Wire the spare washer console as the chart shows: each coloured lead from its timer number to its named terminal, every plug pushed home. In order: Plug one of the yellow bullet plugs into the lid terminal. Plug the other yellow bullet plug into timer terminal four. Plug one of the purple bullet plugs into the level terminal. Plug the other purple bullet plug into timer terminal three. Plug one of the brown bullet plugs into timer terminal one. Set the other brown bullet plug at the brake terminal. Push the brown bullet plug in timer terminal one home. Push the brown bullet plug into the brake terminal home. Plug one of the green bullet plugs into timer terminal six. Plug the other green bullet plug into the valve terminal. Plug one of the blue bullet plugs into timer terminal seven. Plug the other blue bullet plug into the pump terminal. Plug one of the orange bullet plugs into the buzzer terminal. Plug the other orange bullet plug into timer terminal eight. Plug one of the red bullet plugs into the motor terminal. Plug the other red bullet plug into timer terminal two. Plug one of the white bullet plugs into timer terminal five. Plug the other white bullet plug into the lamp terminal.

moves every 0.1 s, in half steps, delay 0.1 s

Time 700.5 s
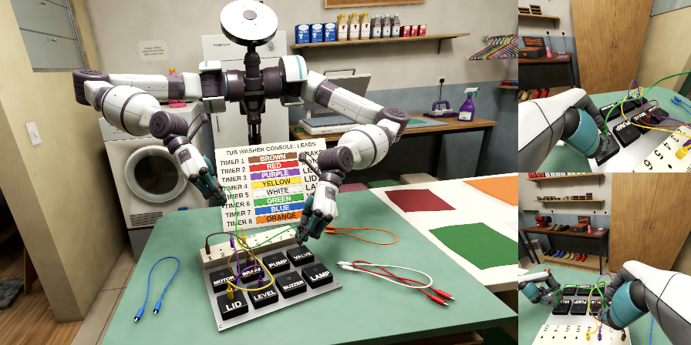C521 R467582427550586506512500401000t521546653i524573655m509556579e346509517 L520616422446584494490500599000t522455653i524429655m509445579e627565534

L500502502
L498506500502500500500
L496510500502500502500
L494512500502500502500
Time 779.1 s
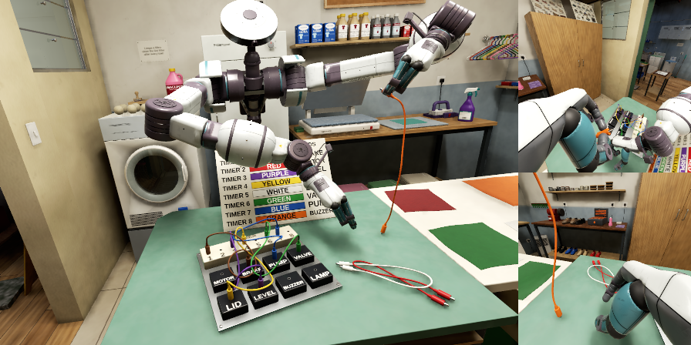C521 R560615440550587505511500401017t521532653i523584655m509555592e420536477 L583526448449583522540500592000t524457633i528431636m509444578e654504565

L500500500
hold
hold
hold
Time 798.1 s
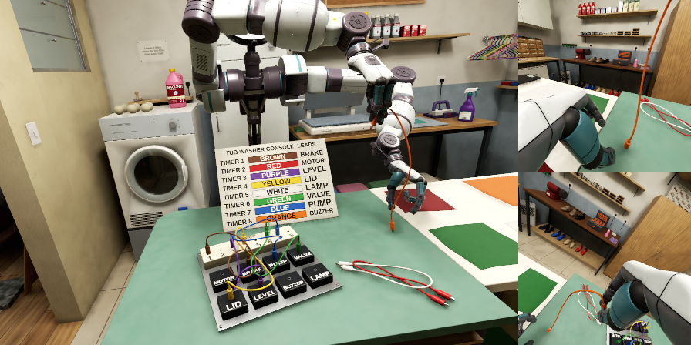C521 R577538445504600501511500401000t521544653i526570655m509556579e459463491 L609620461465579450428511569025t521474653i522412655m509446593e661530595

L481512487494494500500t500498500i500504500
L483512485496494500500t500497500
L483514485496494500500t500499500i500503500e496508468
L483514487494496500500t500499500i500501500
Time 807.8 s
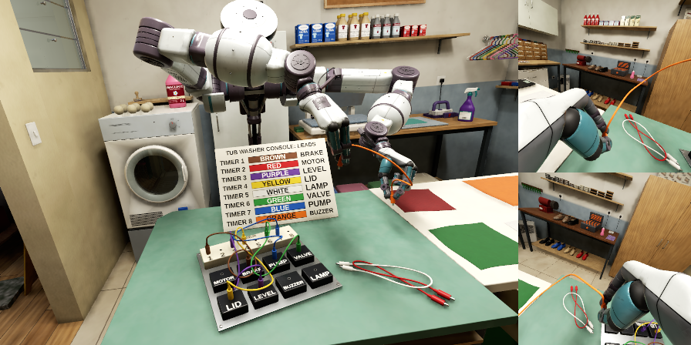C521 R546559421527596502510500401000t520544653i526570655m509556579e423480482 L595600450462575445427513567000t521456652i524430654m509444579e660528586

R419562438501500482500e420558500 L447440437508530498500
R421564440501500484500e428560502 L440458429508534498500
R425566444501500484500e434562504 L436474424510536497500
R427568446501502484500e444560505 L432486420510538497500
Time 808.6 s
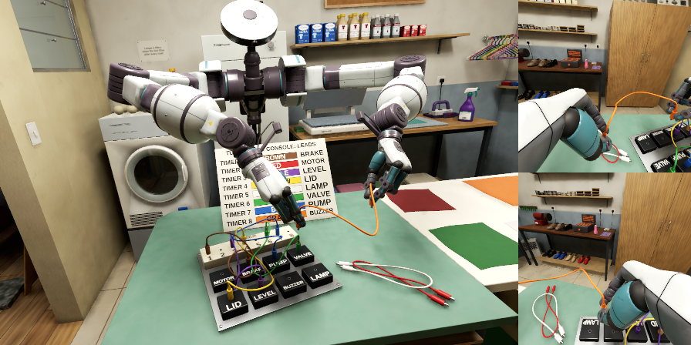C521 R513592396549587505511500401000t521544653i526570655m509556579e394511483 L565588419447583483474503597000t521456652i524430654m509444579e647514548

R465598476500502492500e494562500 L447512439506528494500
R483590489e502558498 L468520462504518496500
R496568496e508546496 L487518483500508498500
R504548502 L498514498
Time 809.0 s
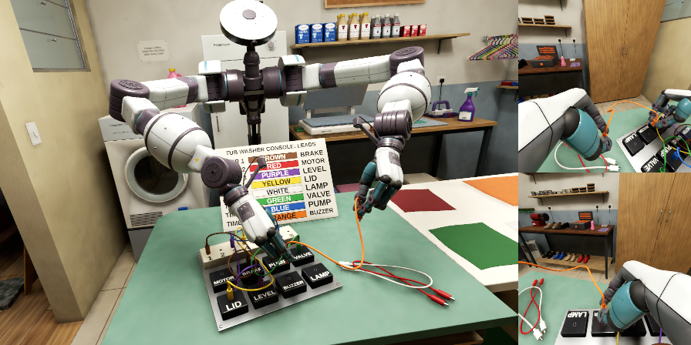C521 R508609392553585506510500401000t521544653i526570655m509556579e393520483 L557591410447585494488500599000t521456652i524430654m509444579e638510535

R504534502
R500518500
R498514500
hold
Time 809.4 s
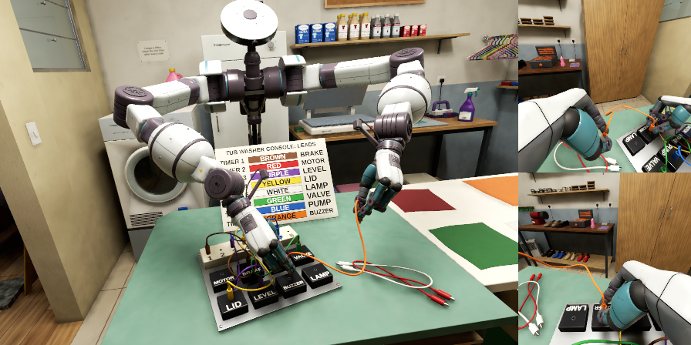C521 R509616392553585505510500401000t521544653i526570655m509556579e394526483 L557592411447585494489500599000t521456652i524430654m509444579e638511534

hold
hold
hold
hold
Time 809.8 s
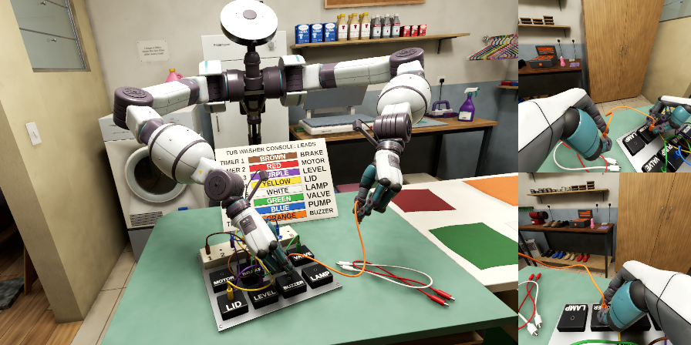C521 R509616392553585505510500400000t521544653i526570655m509556579e394526483 L557592411447585494489500599000t521456652i524430654m509444579e638511534

hold
R500506502498500504500
R502510502496500508500
R502510502
R502510500
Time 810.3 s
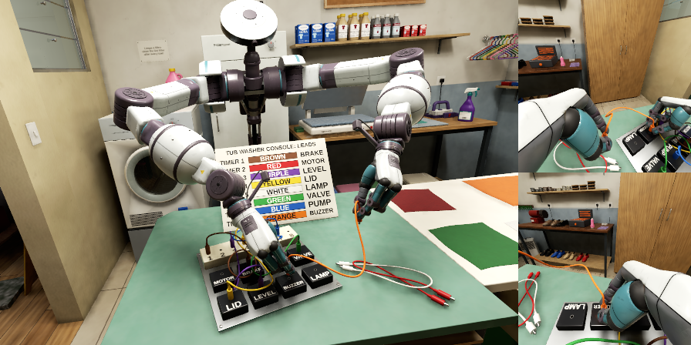C521 R509617392550587504510498401000t521544653i526570655m509556579e395527482 L557593411447585494489500599000t521456652i524430654m509444579e638511534

R500514500 Lt504482494i503518493
R500514500
R498510500
hold
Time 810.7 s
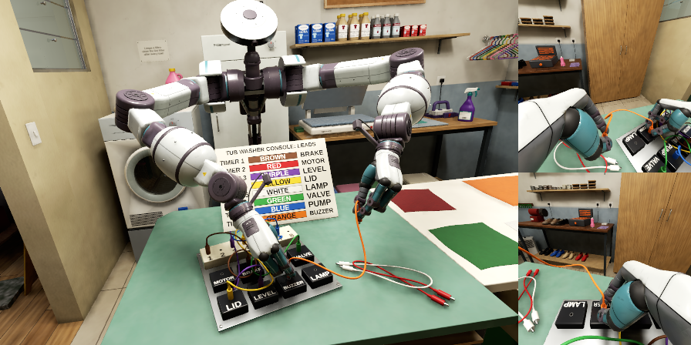C521 R509619392550587504510498401000t521544653i526570655m509556579e395529482 L557592411447585494489500599000t522457652i524430654m509444579e638511534

hold
hold
hold
R500508500
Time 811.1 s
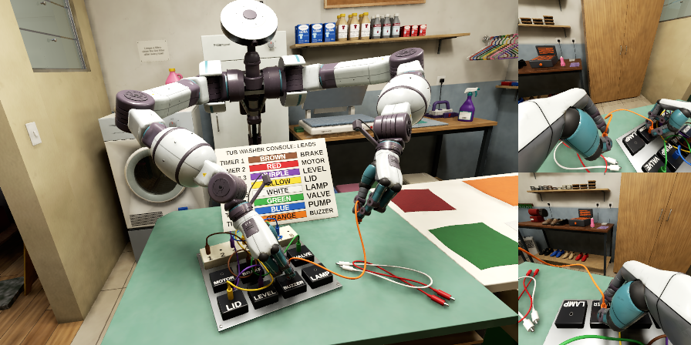C521 R509619392550587503510498401000t521544653i526570655m509556579e395529482 L557593411447585494489500599000t522457652i524430654m509444579e638511534

R500512500
R500516500t502521493i502478491
R500518500
R498520500
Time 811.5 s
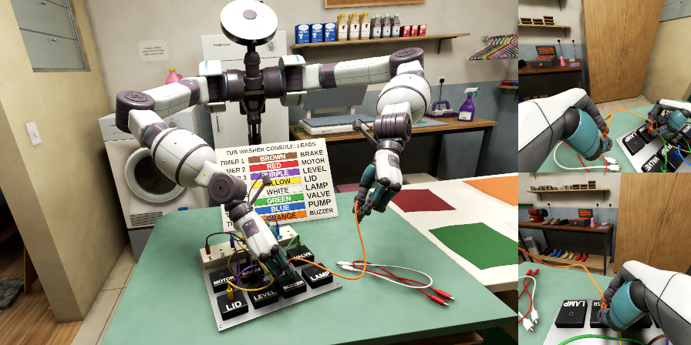C521 R509620392550587503510498401000t521544653i525570655m509556579e395530482 L557592411447585494489500599000t522457652i524430654m509444579e638511534

R498522500e506504496
R498524500
R500522500
hold
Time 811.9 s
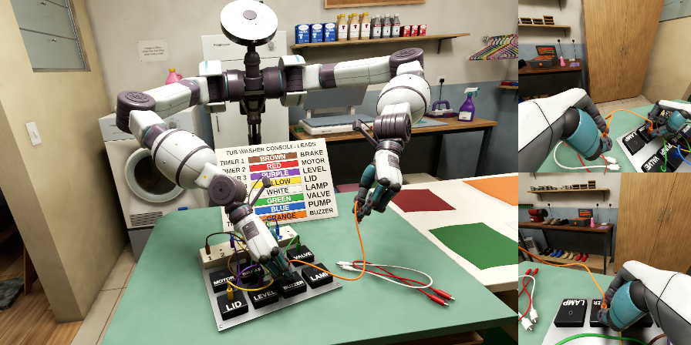C521 R509621392550586503510498401000t521544653i524570655m509556579e396530482 L557593411447585494489500599000t522457652i524430654m509444579e638511534

R500522500
R500522500
hold
Rt502520494i504481493
R500514500t501509497i502491497 L500492496
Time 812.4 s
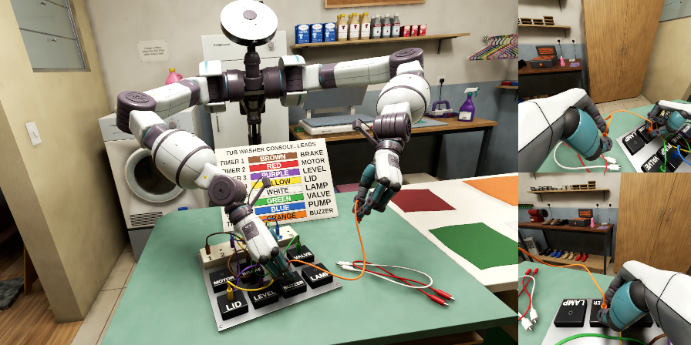C521 R509621392550586503510498401000t521544653i524570655m509556579e396530482 L557592411447585494489500599000t522457652i524430654m509444579e638511534

R500504500500500500500t499500500i499500500 L500478496
R500500500t499499500i499501500 L483464511
R500500500i499501500 L458454532
R498496500t500500499 L435460553e503474510
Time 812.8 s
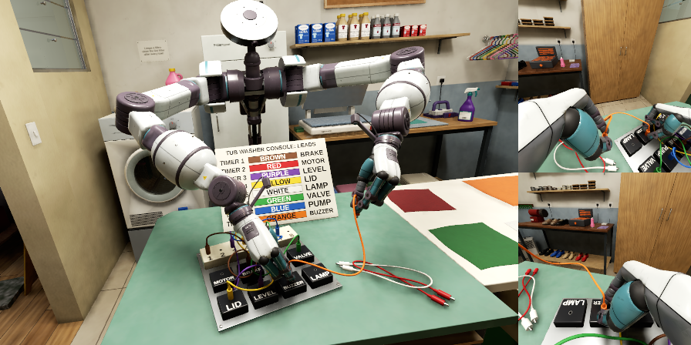C521 R509621392550586503510498401002t521541654i524571655m509556579e395530482 L555587413447585494489500599000t522457652i524430654m509444579e639510536

R498492502t500499499i499502499 L420478566e502484506
R494484500t500495499i499506499m500499502 L416492570e502496504
R492474500t500492500i499511499m500501505 L414500569502502500500e502510500
R486452497i499510499m500500506 L414508569e498514494
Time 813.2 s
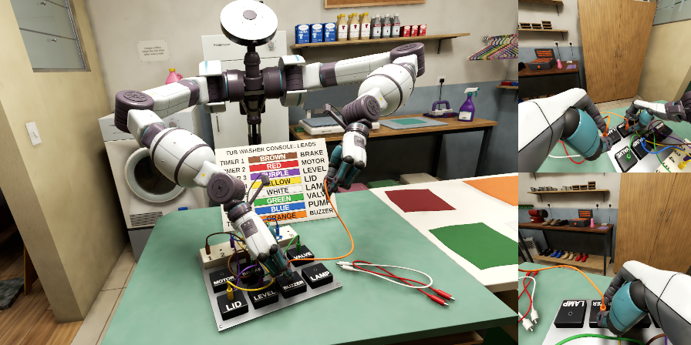C521 R508617392550586503510497401009t521537653i523578654m509556581e394528483 L536582429448585493489501599000t522457652i524430654m509444579e640507538

R480438501t500497500i499505500m500496507 L416522572e495522488
R470414504m499498508 L422536564e489532481
R457402512i500499501 L429558558e487548477
R445406525m500502504 L446582543e487560477
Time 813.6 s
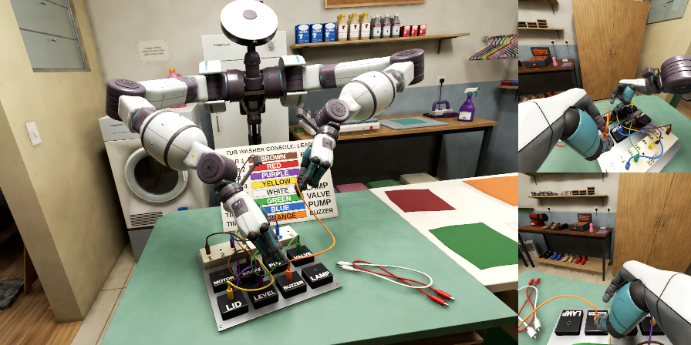C521 R501599393550586502510497401014t521534653i523583655m508554590e386516486 L519590443448585494489500599000t522457652i524430654m509444579e638514534

R436418541m500501503 L467598526e487568481
R427434556 L485594513e491564489
R422450568504498500500 L494578506e492552494
R418470578 L500558502e494536496
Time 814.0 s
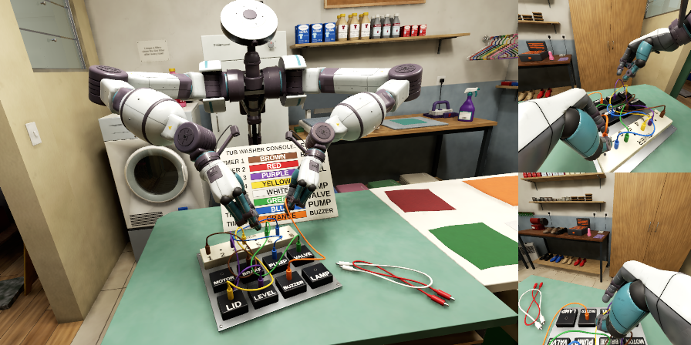C521 R488586402550586502509497400014t521534653i523582655m508555593e373508494 L514607447448585495489500599000t522457652i524430654m509444579e635525531

R417482584 L500540500
R421494584504498502500e418496574 L500526500
R430500576e428498570 L500514500
R447500559e449498555 L502506500
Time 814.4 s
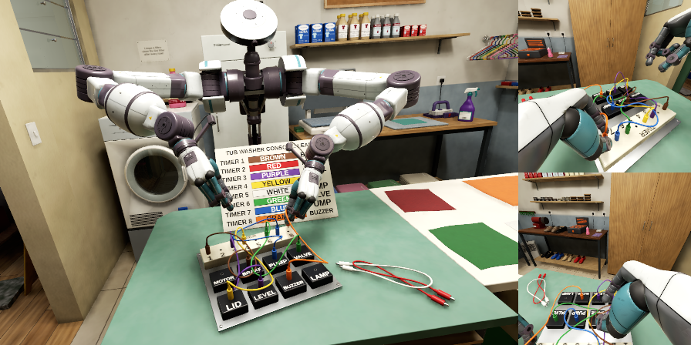C521 R471582420550587503510498400014t521534653i523582655m508555593e354506509 L514614447448585494489500599000t522457652i524430654m509444579e634531530

R466506540504498500500
R483500519
hold
hold
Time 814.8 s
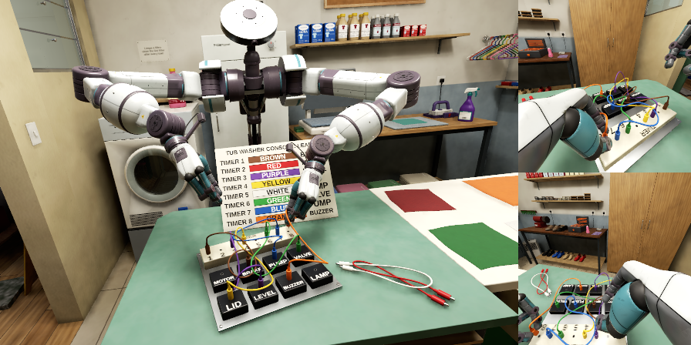C521 R464582427550587505510499401014t521534653i523582655m508555593e345506519 L514615447448585494489500599000t522457652i524430654m509444579e634531531

hold
L500502498502500500500
L498504498506500500500
L498506498508500500500
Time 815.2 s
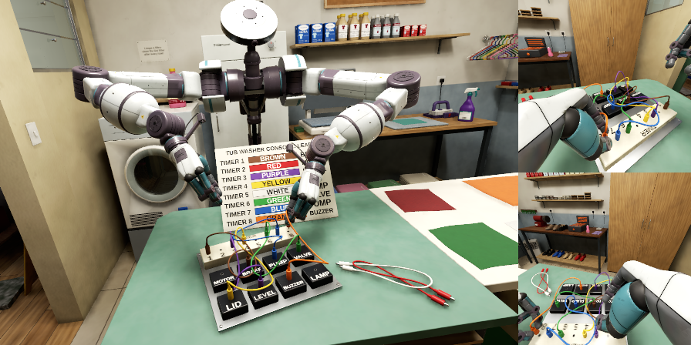C521 R464582427550587505511500401014t521534653i523582655m508555593e345506519 L514615447447585495489499599000t522457652i524430654m509444579e634531530

L498506498508500500500
L500508498506500500500
L500510498
L500514500
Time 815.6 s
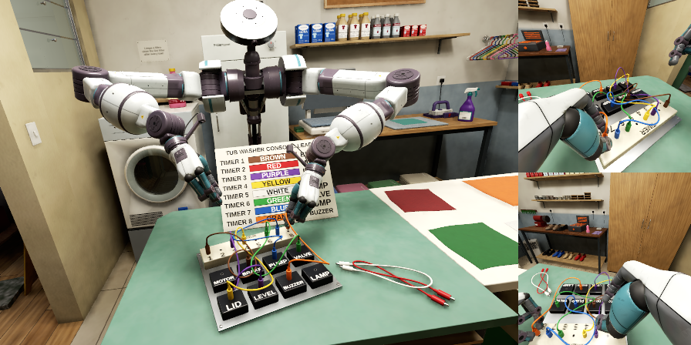C521 R464582427550587505511500401014t521534653i523582655m508555593e345506519 L514617446447585500489494599000t522457652i524430654m509444579e633529529

L500514500
hold
hold
hold
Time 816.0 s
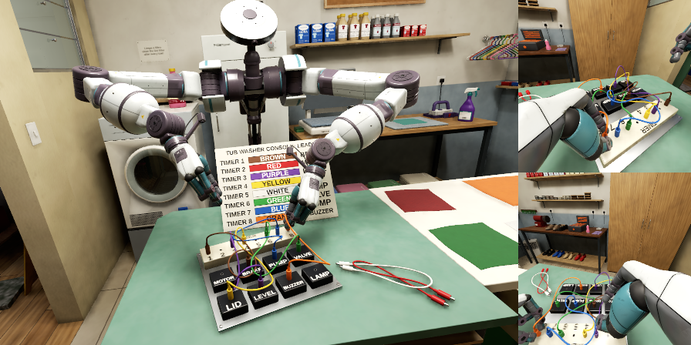C521 R464582427550587505511500401014t521534653i523582655m508555593e345506519 L514619446447585500489494599000t523457652i524430654m509444579e632531528

L500506500
L500510500
L502512500
L502516500
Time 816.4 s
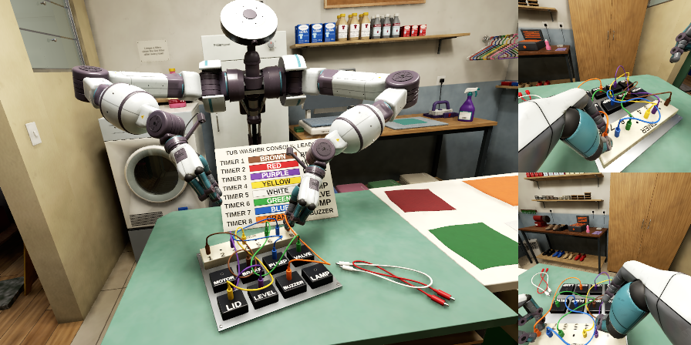C521 R464582427550587505511500401014t521534653i523582655m508555593e345506519 L514619446447585500489494599000t523457652i524430654m509444579e632531528

L500518500
L500518500
L502520502
L502522502t500481494
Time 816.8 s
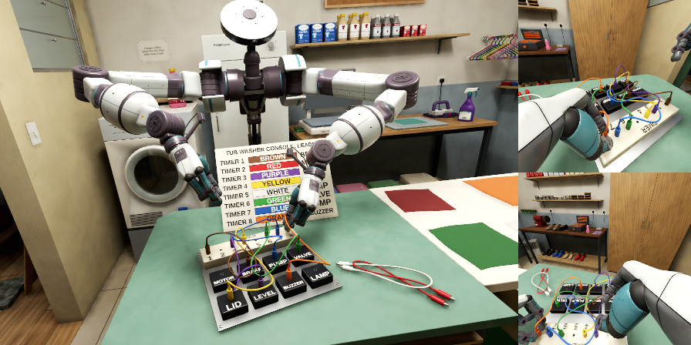C521 R464582427550587505511500401014t521534653i523582655m508555593e345506519 L514620446447585499489494599000t524457653i524430654m509444579e632532528

L502522500
hold
L502512500
hold
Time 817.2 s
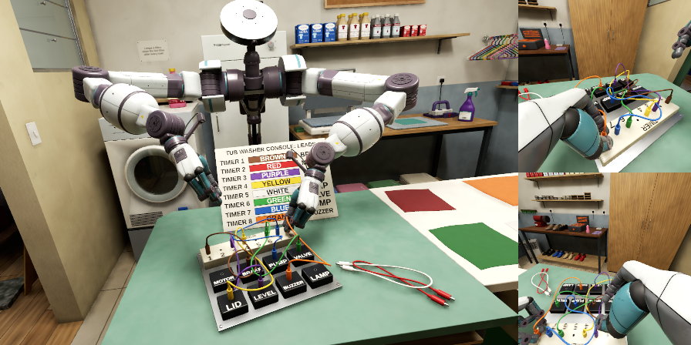C521 R464582427550587505511500401014t521534653i523582655m508555593e345506519 L514622446447585499489494599000t524456653i525432654m509444579e632533528

L504510500
Lt499487496i502512496
L502504500t500495499i501504499
L500500500t500501500i500499500
L500500500
L500500500i500499500
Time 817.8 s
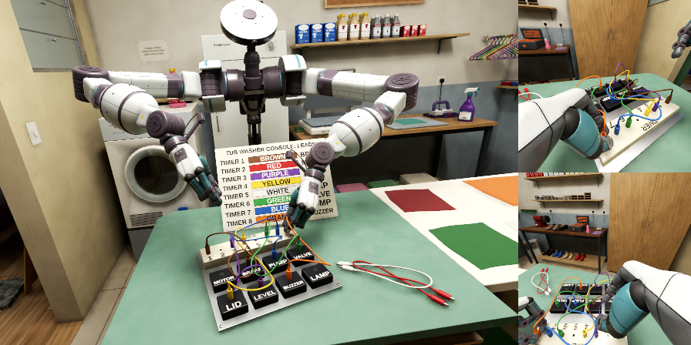C521 R464582427550587505511500401014t521534653i523582655m508555593e345506519 L513622446447585500489494599000t524457653i525431654m509444579e632533528

L500496500t500500499e500492498
L502490500t500502500i499497500e502488498
L502476500498500500500t499508500i498491500m500502503e506482502
L504462500t498513500i498486500m500501504
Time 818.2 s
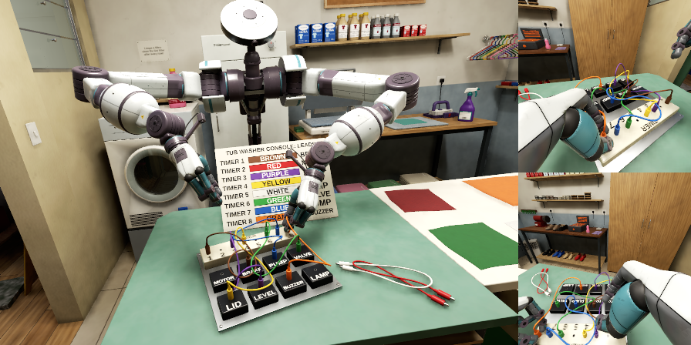C521 R464582427550587505511500401014t521534653i523582655m508555593e345506519 L514621446447585500489494599002t524458652i525429654m509444579e632532528

L508438500i498487500m500501509
L510418501t498506500m500499506e513442511
L514396501m500500504e515424517
L520384501i500499501m500500503e519420525
